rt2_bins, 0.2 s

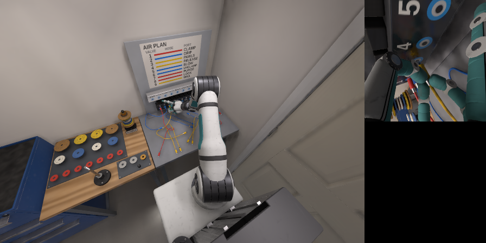R 753 -107 82, 74 46 -49, -67 52 -53, 8, tips 0 -9 129, 98 -32 141, 10 9 133, -10 10 133, -89 -29 145. Base. Camera 12 151 820, 57 -29 -77, -45 -89 0

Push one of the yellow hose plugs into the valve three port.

0 130 126 130 128 128 128 255 128 129 128 128 128 128 128 128 128 128 128 128 128 128 128 128 128 128
